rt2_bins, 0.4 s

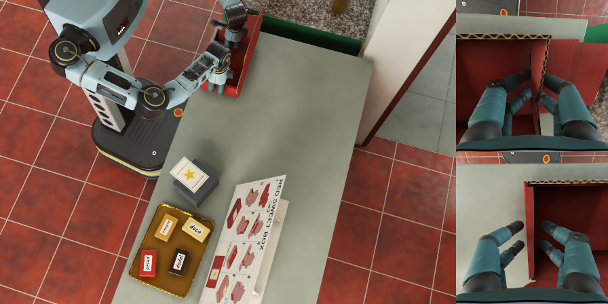R 411 61 50, 0 0 -100, -16 99 0, 25, tips 19 -20 131, 19 21 131, -19 20 131, -19 -21 131. L 366 275 19, -9 13 -99, -16 98 15, 0, tips 18 6 130, 19 -6 130, -19 -5 130, -19 8 130. Base. Camera 834 -701 1685, -16 31 -94, 89 45 0

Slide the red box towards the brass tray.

0 128 128 128 128 128 128 230 128 130 128 128 121 128 128 123 128 128 134 128 127 127 132 109 116 130 255 127 149 140 128 102 144 128 106 141 128 158 151 128 128 128
